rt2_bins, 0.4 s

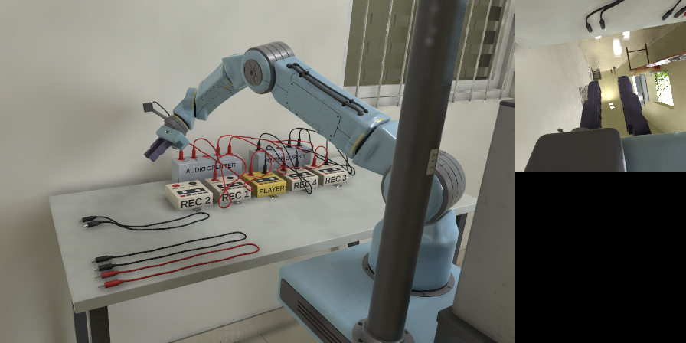R 685 305 162, -13 76 -63, -99 -16 2, 20. Base. Camera -408 620 519, 81 -48 -33, -50 -87 5

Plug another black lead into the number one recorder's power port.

0 128 128 128 128 128 128 184 129 170 128
